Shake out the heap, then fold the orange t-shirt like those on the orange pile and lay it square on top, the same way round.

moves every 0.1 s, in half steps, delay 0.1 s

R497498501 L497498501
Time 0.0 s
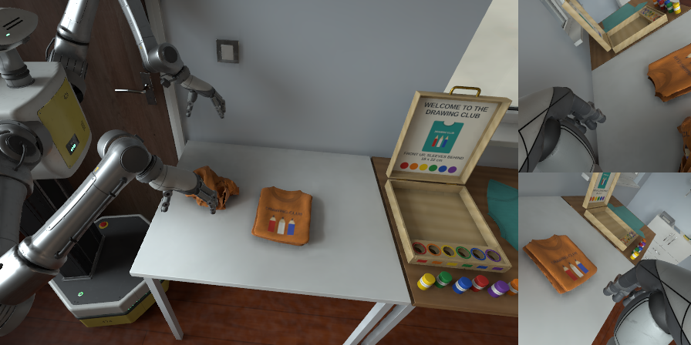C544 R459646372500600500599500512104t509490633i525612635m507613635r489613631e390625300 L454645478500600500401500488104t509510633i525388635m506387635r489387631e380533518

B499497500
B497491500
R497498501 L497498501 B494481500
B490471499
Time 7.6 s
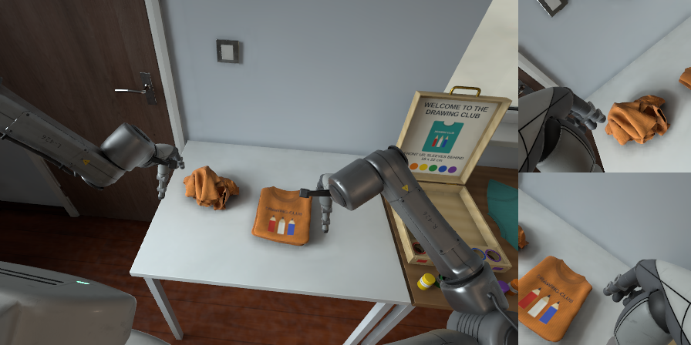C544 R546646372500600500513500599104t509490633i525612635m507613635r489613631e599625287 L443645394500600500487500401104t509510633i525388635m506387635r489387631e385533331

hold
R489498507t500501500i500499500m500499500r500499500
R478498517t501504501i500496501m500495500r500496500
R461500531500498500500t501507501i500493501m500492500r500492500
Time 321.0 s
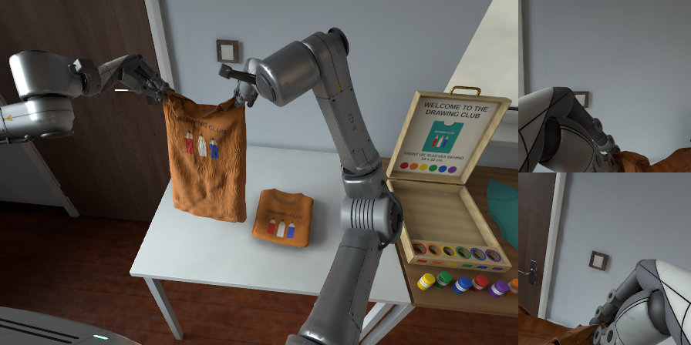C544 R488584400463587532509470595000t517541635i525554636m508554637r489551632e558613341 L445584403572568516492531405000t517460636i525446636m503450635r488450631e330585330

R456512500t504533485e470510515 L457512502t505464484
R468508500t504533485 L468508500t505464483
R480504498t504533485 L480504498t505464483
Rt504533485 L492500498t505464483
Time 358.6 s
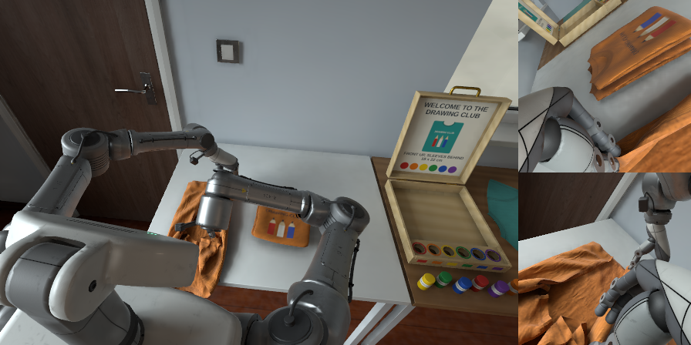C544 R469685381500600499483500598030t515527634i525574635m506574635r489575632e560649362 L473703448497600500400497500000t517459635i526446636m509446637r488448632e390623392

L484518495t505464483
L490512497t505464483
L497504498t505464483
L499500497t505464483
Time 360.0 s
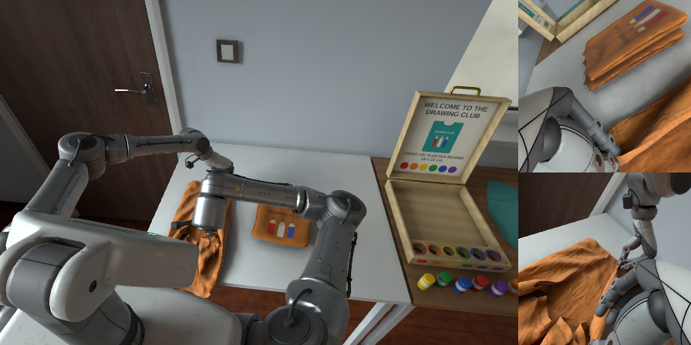C544 R468686382500600498492502600022t516534633i524571635m506571635r489571632e556644366 L470706447496600500400496500000t517459635i526446636m509446637r488448632e389625392

R495518501497516501500t499498501e484498507 Lt505464483
R495520501497516501500t499501500i500499500m500499500e484496507 Lt505464483
R497522501498516499500t499496501i500501501m500500501e484496507 Lt505464483
R496524500498516499500t499495501e482496508 Lt505464483
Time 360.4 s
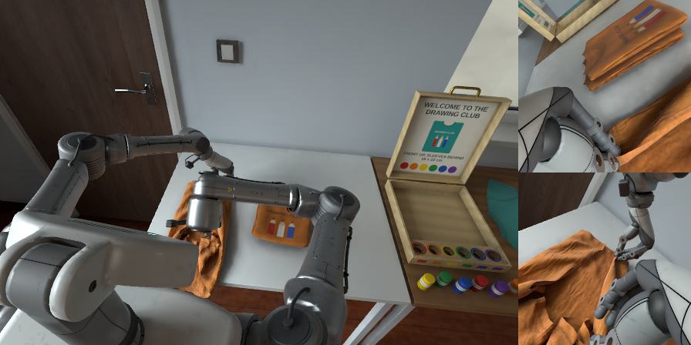C544 R467691382499600496504504600015t517538633i524568635m506569635r489571632e552643367 L470706447496600500400496500000t517459635i526446636m509446637r488448632e389625392

R495526501497516501500e483500506 Lt505464483
R496528502497516501500e484494507 Lt505464483
R497528501498516499500e483488509 Lt505464483e509498501
R497530501498514499500e481484509 Lt505464483
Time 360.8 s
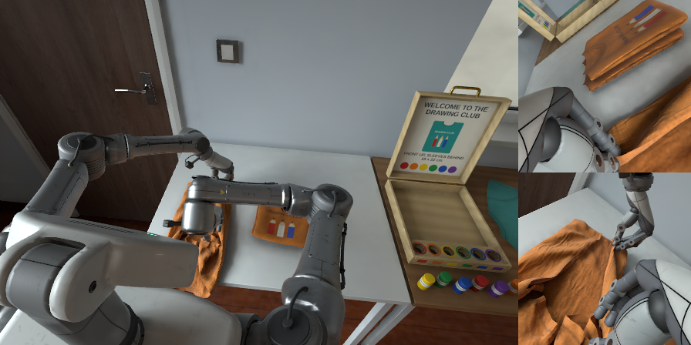C544 R466696383499600494516506599023t515531634i524570636m506570636r489571632e549641369 L470706447496600500400496500000t517459635i526446636m509446637r488448632e389625392

R496534500498512499500e483488509 Lt505464483
R497534501e488496505 Lt505464483
R497532501 Lt505464483
R498526499 Lt505464483
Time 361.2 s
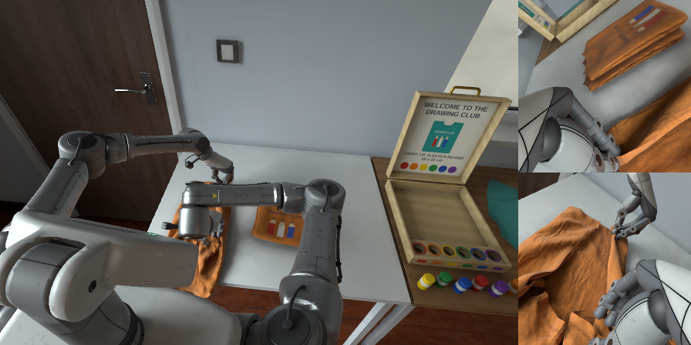C544 R466704383500600493522507597023t515531634i524570636m506570636r489571632e546640370 L470706447496600500400496500000t517459635i526446636m509446637r488448632e389624392

R499518497 Lt505464483
R499508497 Lt505464483
Lt505464483
R501500498 Lt505464483
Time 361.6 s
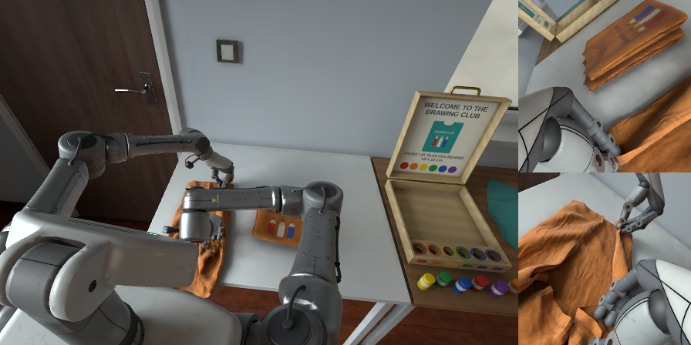C544 R465707383499600493522507597023t515531634i524570636m506570636r489571632e545642370 L470706447496600500400496500000t517459635i526446636m509446637r488448632e389624392

Lt505464483
R501498498 Lt505464483
Lt505464483
R499498497t501504500i500496500m500495499r500496500 Lt505464483
R500498496t501505500i500494500m500494499r500494500 Lt505464483
R500498493t501505500i500494500m500494500r500494500 Lt505464483
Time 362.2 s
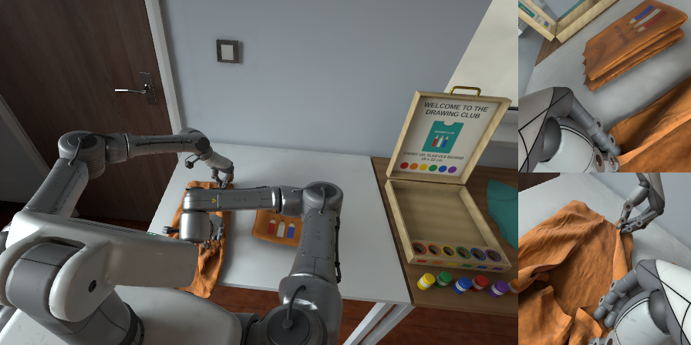C544 R465707383499600493522507597016t516534634i525567636m506566635r489568632e545642370 L470706447496600500400496500000t517459635i526446636m509446637r488448632e389624392

R500498493t501504500i500494500m500495500r500494500 Lt505464483
R500498493t501504500i500494500m500495500r500494500 Lt505464483
R500498493t501504500i500494500m500495500r500494500 Lt505464483
R500500493t501504500i500493499m500495500r500494499 Lt505464483
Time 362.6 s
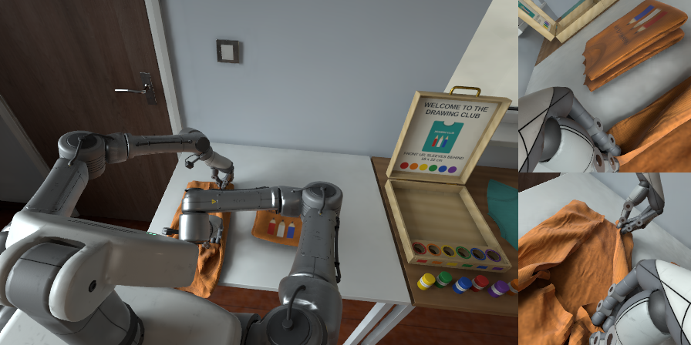C544 R465707382499600493522506597005t517539634i525560636m506560635r489560632e545642370 L470706447496600500400496500000t517459635i526446636m509446637r488448632e389624392

R498500492t501504500i500493499m500495500r500494499 Lt505464483
Rt501504500i500494499m500494500r500494500 Lt505464483
Rt501504500i500495499m500494500 Lt505464483
Rt501505500r500497500 Lt505464483
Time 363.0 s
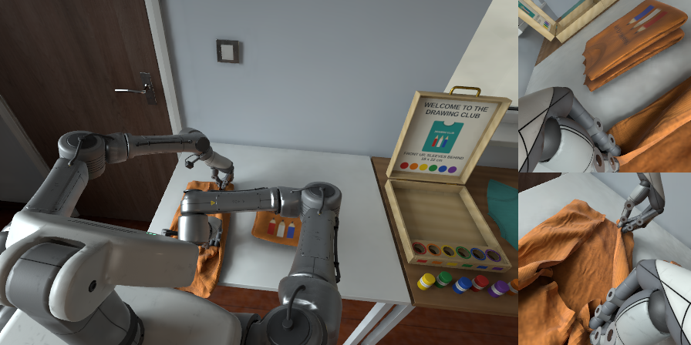C544 R465707381499600493522507597000t517542635i525554636m507555636r489554632e545643370 L470706447496600500400496500000t517459635i526446636m509446637r488448632e389624392

Rt501507499 Lt505464483
Rt501507499 Lt505464483
Rt502515495i498494498m499494497 Lt505464483
Rt503526489i496488495m499490495 Lt505464483
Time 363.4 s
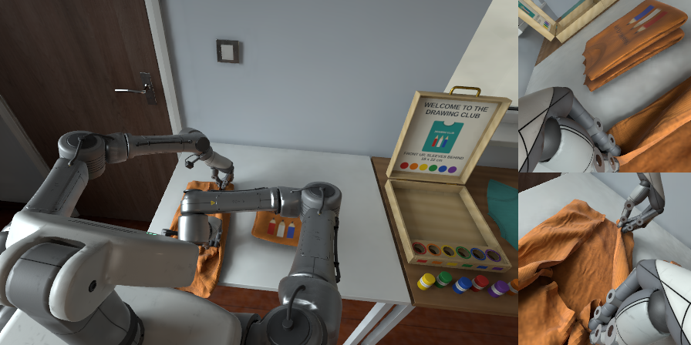C544 R465707381499600493522507597000t517544635i525552635m507554637r489552631e545643370 L470706447496600500400496500000t517459635i526446636m509446637r488448632e389624392

Rt504534483i495483492m499488493 Lt505464483
Rt504531484 Lt505464483
Rt504530485 Lt505464483
Rt503529485 Lt505464483
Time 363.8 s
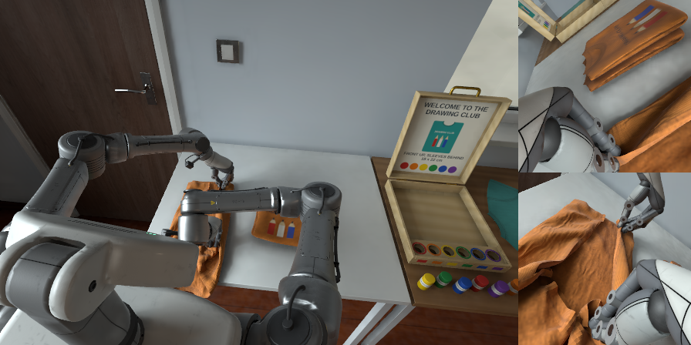C544 R465707381499600493522507597000t518548634i525554636m507549634r489552631e545643370 L470706447496600500400496500000t517459635i526446636m509446637r488448632e389624392

R501494498t503529485 Lt505464483
R501488498499502502500t503529485e503488502 Lt505464483
R498480499t503529485e498468508 Lt505464483
R497472501t503529485e497460510 Lt505464483
R493466500t503529485e495466509 Lt505464483
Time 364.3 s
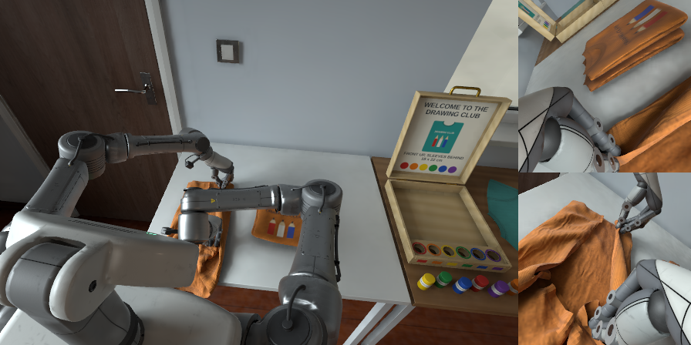C544 R465705381498600493523507597000t518548634i525554636m507549634r489552631e544637372 L470706447496600500400496500000t517459635i526446636m509446637r488448632e389625392

R486468501t503529485 Lt505464483
R478474501t503529485 Lt505464483
R472480504t503529485 Lt505464483
R470488503t500498500i499500499m499506501r500503500 Lt505464483
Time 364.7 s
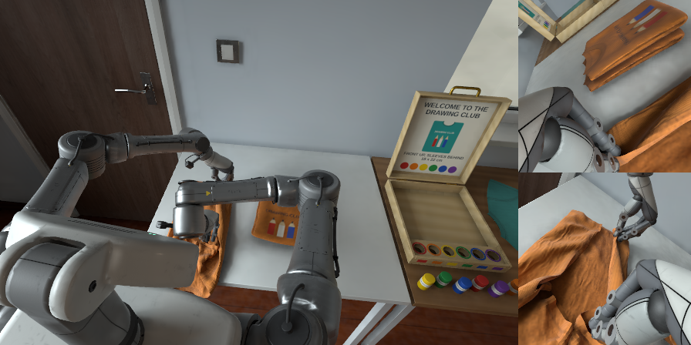C544 R461699382499600493523507597000t518548634i525554636m507549634r489552631e540633373 L470706447496600500400496500000t517459635i526446636m509446637r488448632e389624392

R477494500 Lt505464483
R487496499t500499500i499499499 Lt505464483
R496498500501500503500t503525489i496484493m499496498 Lt505464483
Rt502519493i497487495m500498499 Lt505464483
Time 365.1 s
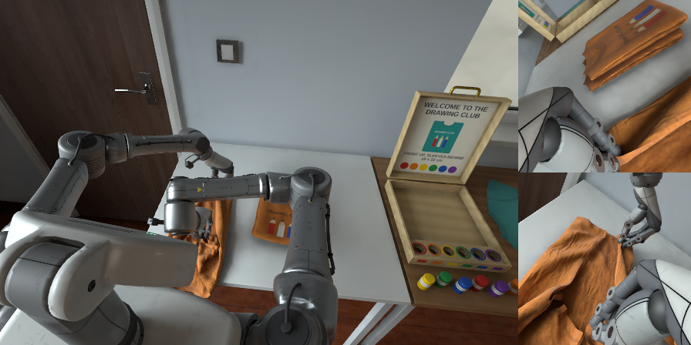C544 R457698383499600493523507597000t518546634i525557636m506552634r489555631e537633374 L470706447496600500400496500000t517459635i526446636m509446637r488448632e389624392

R501498498t502509497i499492497m500501500 Lt505464483
Rt500499500i500496499m500503502 Lt505464483
Rt500498500i500497499m500503501 Lt505464483
Ri499497499 Lt505464483
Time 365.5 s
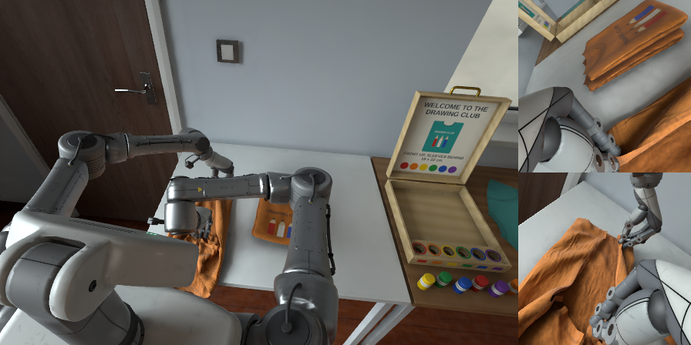C544 R457698383498600493523507597000t518549633i526557636m506552634r489555631e537633374 L470706447496600500400496500000t517459635i526446636m509446637r488448632e389624392

Rt500501499 Lt505464483
Ri499497499m500502501 Lt505464483
R503498499498500499500t500499499i500499499m500504501r500502500 Lt505464483
R506498501495500501500t499492500i501506500m500509501r500508500 Lt505464483
R510498506489500503500t497485501i500510500m500511501r500511500 Lt505464483
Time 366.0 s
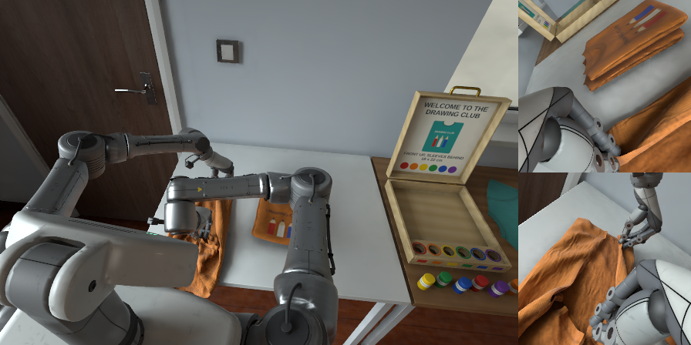C544 R457698383498600493523508597000t518547633i526557636m506553634r489555631e537633374 L470706447496600500400496500000t517459635i526446636m509446637r488448632e389624392

R514500508484500504500t497484501i500516501m500513501r500514500 Lt505464483
R517498510481500505500t498490501i499510500m500511501 Lt505464483
R519498511481500505500m500507500 Lt505464483
R518498513479500504500 Lt505464483
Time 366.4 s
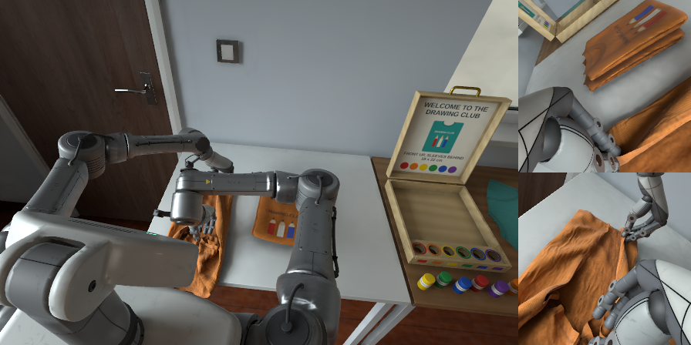C544 R460698385495598480522520595024t515530634i525571636m506570636r489570631e544634372 L470706447496600500400496500000t517459635i526446636m509446637r488448632e389624392

R516498512479500504500 Lt505464483
R516500512481500505500t500501500i500499500 Lt505464483
R517500510481500505500 Lt505464483
R514498508484500504500 Lt505464483
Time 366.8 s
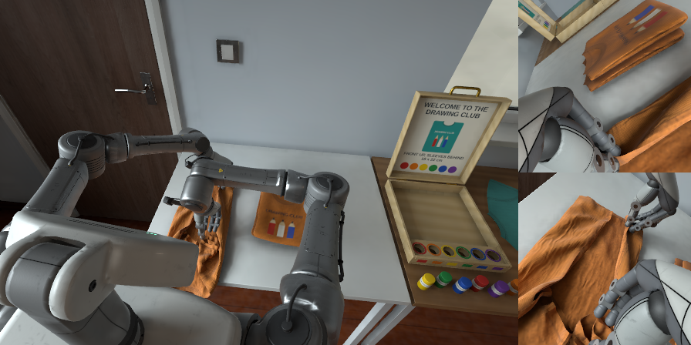C544 R463698387492594466521535591025t515530634i525571636m506571635r489571631e549635370 L470706447496600500400496500000t517459635i526446636m509446637r488448632e389624392

R510498506487500502500 Lt505464483
R507500504492500502500 Lt505464483
Lt505464483
Lt505464483
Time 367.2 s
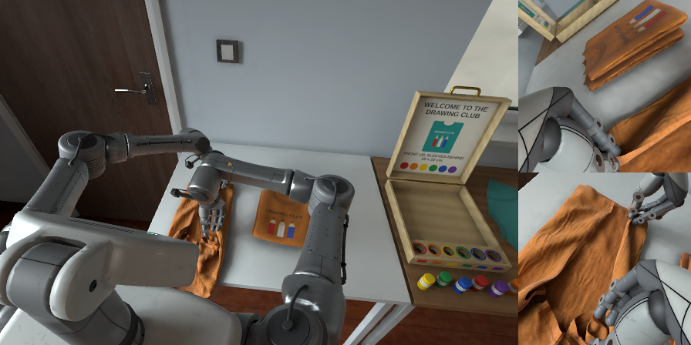C544 R465698388490591459521542588024t515531634i525571636m506571635r489571631e550636370 L470706447496600500400496500000t517459635i526446636m509446637r488448632e389624392

Lt505464483
Lt505464483
R496504491 Lt505464483
R492512479 Lt505464483
R490522473501500498500 Lt505464483
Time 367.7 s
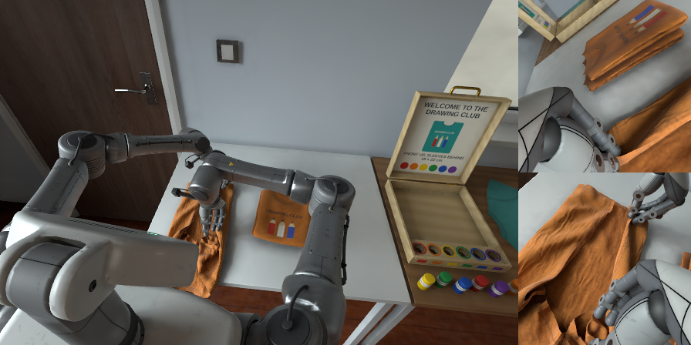C544 R465698387490591459521542588024t515531634i525571636m506571635r489571631e550637370 L470706447496600500400496500000t517459635i526446636m509446637r488448632e389624392

R492526474 Lt505464483
R495528481 Lt505464483
R497532485 Lt505464483
R499526490e499526495 Lt505464483
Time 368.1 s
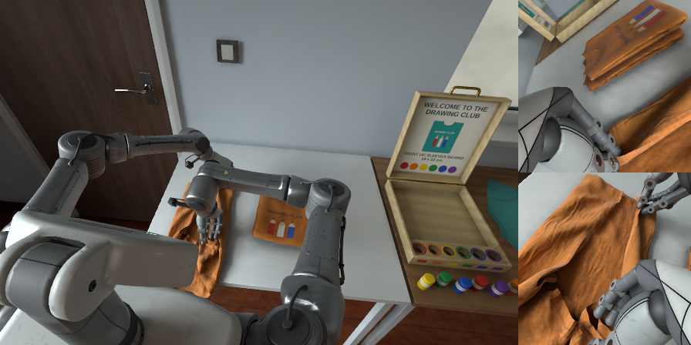C544 R463704383491591459521542588024t515531634i525571636m506571635r489571631e548641369 L470706447496600500400496500000t517459635i526446636m509446637r488448632e389624392

Lt505464483
Lt505464483
R501498498 Lt505464483
Lt505464483
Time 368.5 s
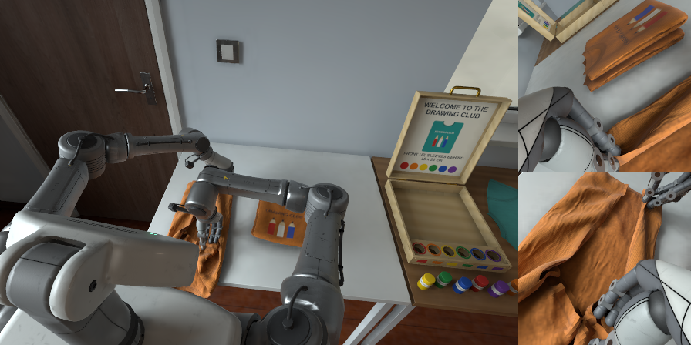C544 R463707382491591459521542588024t515531634i525571636m506571635r489571631e548643369 L470706447496600500400496500000t517459635i526446636m509446637r488448632e389624392

Rt500503500i500496499m501498500r500498500 Lt505464483
R501500494t501505500i500493499m501495500r500495500 Lt505464483
R501500491i500494500 Lt505464483
R499500490t501505500i500496500m500495500r500495500 Lt505464483
R499500490t501504500i500496500m500495500r500495500 Lt505464483
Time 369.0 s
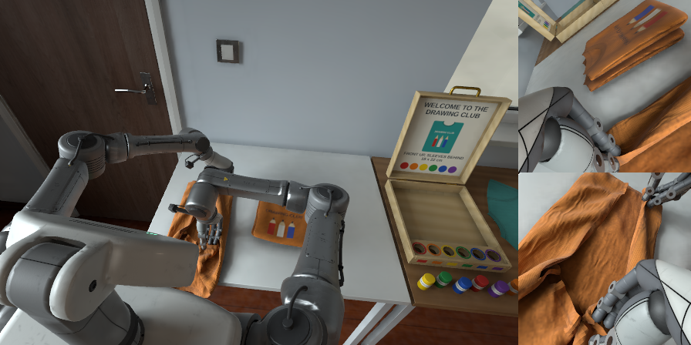C544 R463707381491591459521542588014t516535634i525565635m507567635r489567631e549643369 L470706447496600500400496500000t517459635i526446636m509446637r488448632e389624392

R499500490t501504500i500495500m500495500r500495500 Lt505464483
R499498490t501504500i500495500m500495500r500495500 Lt505464483
R499498490t501504500i500495500m500495500r500495500 Lt505464483
R498500492t501504500i500494500m500495500r500495500 Lt505464483
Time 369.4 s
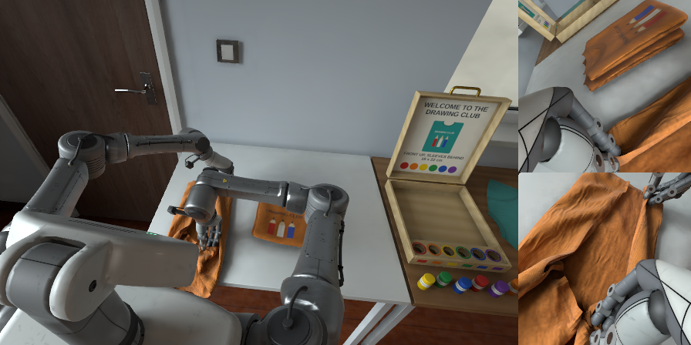C544 R463707380491591459521542588004t517540634i525559636m507561635r489561631e548643369 L470706447496600500400496500000t517459635i526446636m509446637r488448632e389624392

R499500495t501504500i499495500m500495500r500495500 Lt505464483
Rt501504500i499494499m500495500r500495500 Lt505464483
Rt501504500m500494500r500495500 Lt505464483
Rt501505500r500496500 Lt505464483
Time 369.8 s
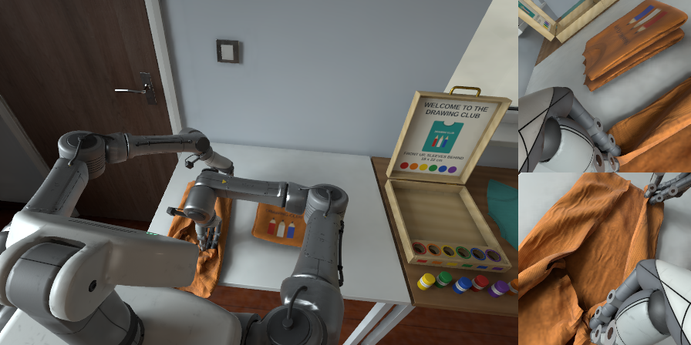C544 R462707379491591459521542588000t517543635i525554636m507555636r489554632e548643369 L470706447496600500400496500000t517459635i526446636m509446637r488448632e389624392

Rt501507500 Lt505464483
Rt501511497i498494498m499496498 Lt505464483
Rt503523491i496487495m499492496 Lt505464483
Rt504534483i495481491m498489494 Lt505464483
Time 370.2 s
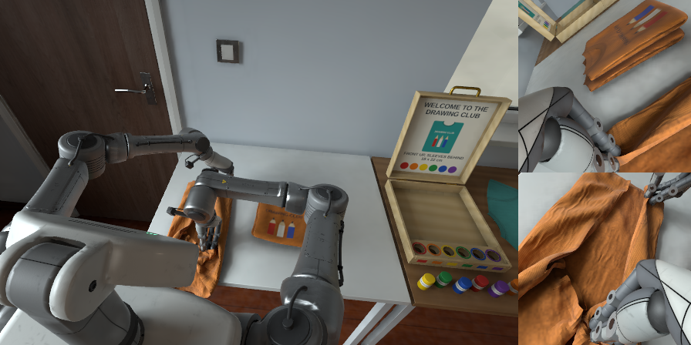C544 R462707379491591459521542588000t517545636i525554636m507553636r489551632e548643369 L470706447496600500400496500000t517459635i526446636m509446637r488448632e389624392

Rt504534483i495480490 Lt505464483
Rt504532483 Lt505464483
Rt503529485 Lt505464483
Rt503528486i493478490 Lt505464483
Rt503527486m501499499 Lt505464483
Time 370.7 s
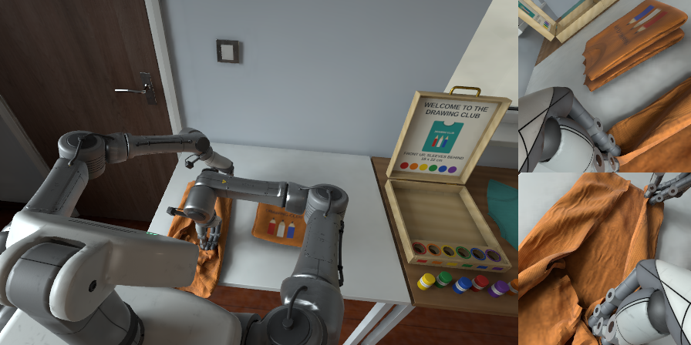C544 R462707379491591459521542588000t519551633i527556636m505543631r489550631e548643369 L470706447496600500400496500000t517459635i526446636m509446637r488448632e389624392

Rt503527486 Lt505464483
Rt503527486 Lt505464483
Rt503527486 Lt505464483
Rt503527486 Lt505464483
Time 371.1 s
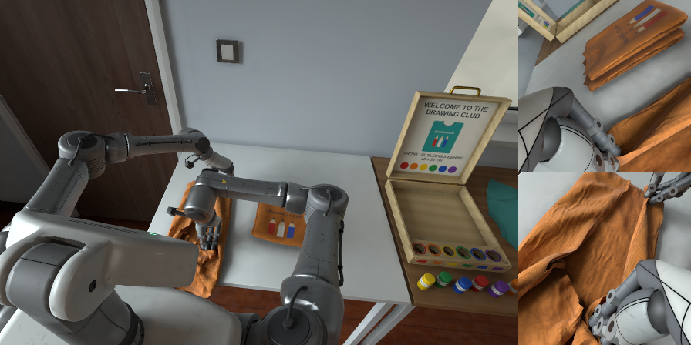C544 R462707379491591459521542588000t519551633i526557637m506543631r489551631e548643369 L470706447496600500400496500000t517459635i526446636m509446637r488448632e389624392

R501498503t503527486 Lt505464483
R501498510500498500500t503527486 Lt505464483
R502494517t503527486 Lt505464483
R498490522t503527486 Lt505464483
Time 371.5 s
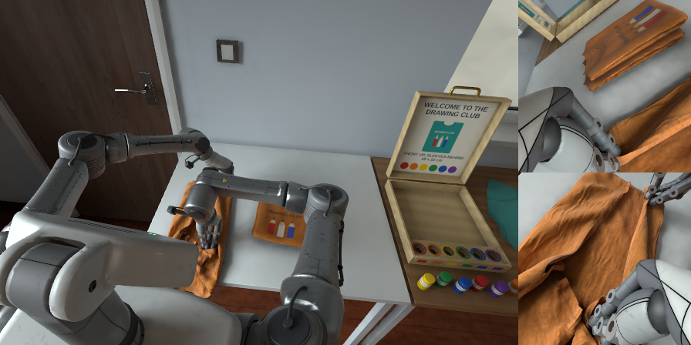C544 R463707380491591459520542588000t519551633i526557637m506543631r489551631e548643369 L470706447496600500400496500000t517459635i526446636m509446637r488448632e389624392

R495484525502500501500t503527486 Lt505464483
R493476524t503527486 Lt505464483
R494472515507500500500t503527486 Lt505464483
R496474507513500498500t503527486 Lt505464483
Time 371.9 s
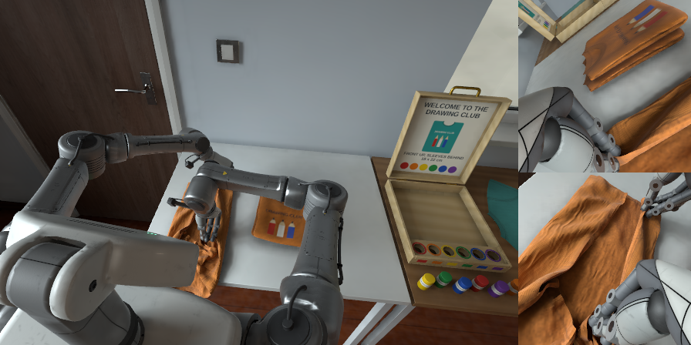C544 R462704386491591460520542589000t519551633i526557637m506543631r489551631e547641370 L470706447496600500400496500000t517459635i526446636m509446637r488448632e389624392

R496476500515500497500t503527486 Lt505464483
R496476500515500497500t499495501i499498499m501511504r500504500 Lt505464483
R496478500514500496500 Lt505464483
R497478498514500496500 Lt505464483
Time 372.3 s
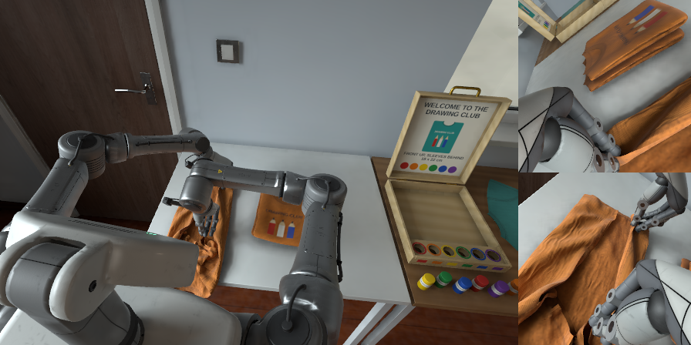C544 R461699387493595470521530593000t518550634i526559637m506546631r489554631e545635371 L470706447496600500400496500000t517459635i526446636m509446637r488448632e389624392

R497482498514500496500t500501500i498494498m500507504 Lt505464483
R498484496511500497500t500503499i498493497m500506503 Lt505464483
R499488497508500498500t500499500i498495498m500506503 Lt505464483
R500492496505500499500t500497500i499496499m500507503 Lt505464483
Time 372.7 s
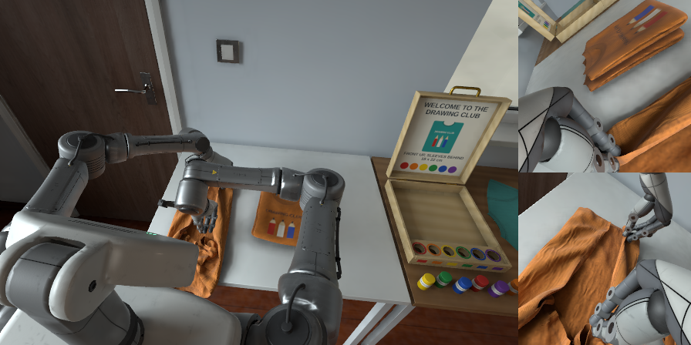C544 R460696387495597478521523595000t518550634i526558636m506548632r489555631e544632372 L470706447496600500400496500000t517459635i526446636m509446637r488448632e389624392

R499496497t500498500 Lt505464483
R499496497503500499500t500499500m500506503 Lt505464483
Ri499495499 Lt505464483
Lt505464483
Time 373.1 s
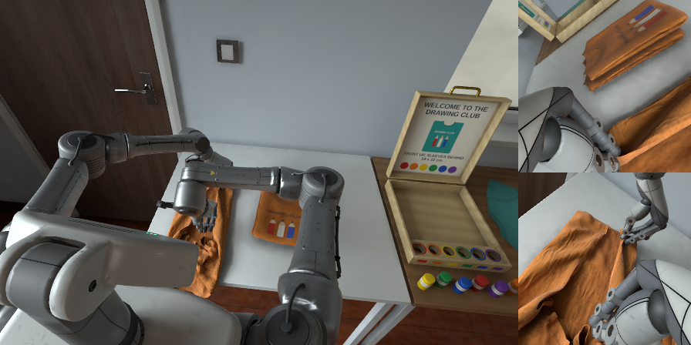C544 R460695387495598480522521595000t518549633i526558637m506550633r489555632e543632373 L470706447496600500400496500000t517459635i526446636m509446637r488448632e389624392

Lt505464483
Lt505464483
Ri499497499m500505503 Lt505464483
Lt505464483
Lt505464483
Rt500500499 Lt505464483
Lt505464483
Lt505464483
Rm499504502 Lt505464483
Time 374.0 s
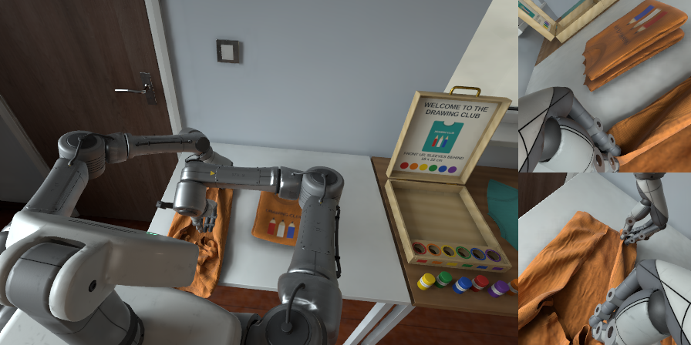C544 R460695387495598480522521595000t518547633i526557637m506551634r489555632e543632373 L470706447496600500400496500000t517459635i526446636m509446637r488448632e389624392

Rt500497500i500501499m499507501r500504500 Lt505464483
R502500497503500499500t498487501i500511501m500516503r500511500 Lt505464483
R501498494507502500500t497480501i500518501m501518501r500515500 Lt505464483
R502498492511502497500t497481500i500513499m501512499r500517500 Lt505464483
